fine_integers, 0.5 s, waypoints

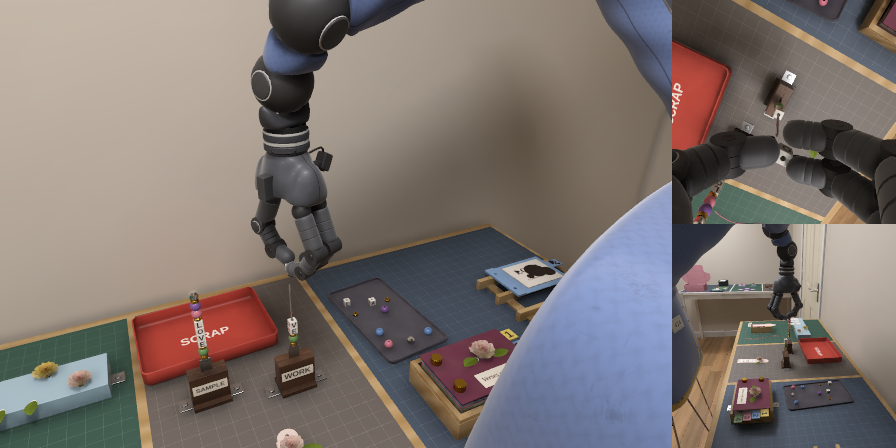R 531 101 232, -2 0 -100, -94 -34 2, 3, tips 0 -15 159, 15 9 159, -15 13 161. Camera -28 330 609, 78 -42 -46, -48 -88 -1
53138,10059,23186,25677,-17950,-237,296,0,-1475,15868,1517,855,15901,-1517,1287,16076

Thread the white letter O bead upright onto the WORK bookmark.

53726,10044,21593,25709,-17972,-136,0,0,-1102,15660,1517,887,15908,-1517,761,15843
